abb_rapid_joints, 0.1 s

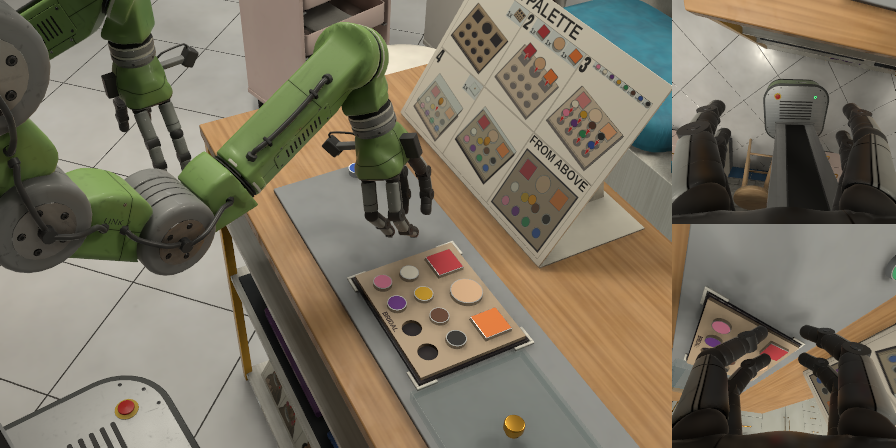R joints -8 1 38 76 110 134 100, 550 -216 68, 17 -30 -94, 86 52 -1, 35, tips 19 -25 146, 18 26 146, -18 25 146, -18 -25 146. L joints -26 -57 81 93 109 161 -135, 306 89 110, 0 0 -100, 0 -100 0, 126, tips 18 74 147, 18 -74 147, -18 -74 147, -18 74 147. Torso joints 659. Base. Camera 44 -822 803, 39 61 -69, 84 -55 -2
T_ROB_R: MoveAbsJ [-7.7,0.9,38.4,75.6,110.5,134.5,99.6], vmax, fine, tool0;
T_ROB_R: g_MoveTo 34.8;
T_ROB_R: Set_thumb [18.7,-25.1,146.4];
T_ROB_R: Set_index [18.4,25.7,146.4];
T_ROB_R: Set_middle [-18.4,25.0,146.2];
T_ROB_R: Set_ring [-18.4,-24.7,146.4];
T_ROB_L: MoveAbsJ [-25.9,-56.9,81.2,92.9,108.8,160.6,-135.3], vmax, fine, tool0;
T_ROB_L: g_MoveTo 126.1;
T_ROB_L: Set_thumb [18.4,74.0,146.6];
T_ROB_L: Set_index [18.4,-74.1,146.5];
T_ROB_L: Set_middle [-18.4,-74.1,146.5];
T_ROB_L: Set_ring [-18.4,74.1,146.5];
Set_torso [658.6];
Set_base [0.0,0.0,0.0];

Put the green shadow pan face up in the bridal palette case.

T_ROB_R: MoveAbsJ [-12.2,9.3,33.9,69.6,111.5,132.7,105.7], vmax, fine, tool0;
T_ROB_R: g_MoveTo 34.3;
T_ROB_R: Set_thumb [18.6,-24.5,146.2];
T_ROB_R: Set_index [18.4,25.3,146.5];
T_ROB_R: Set_middle [-18.4,25.4,146.1];
T_ROB_R: Set_ring [-18.4,-24.5,146.0];
T_ROB_L: MoveAbsJ [-25.8,-56.9,81.2,93.0,108.9,160.6,-135.3], vmax, fine, tool0;
Set_base [0.0,-0.1,0.0];
